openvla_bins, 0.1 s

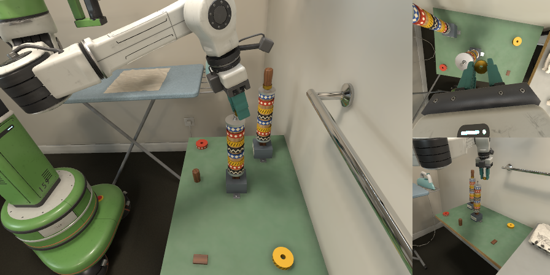R 83 -68 546, 34 70 63, 26 58 -77, 29. Base. Camera 640, -9 -78 -62

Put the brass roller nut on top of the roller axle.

126 122 137 128 126 127 0 128 128 128
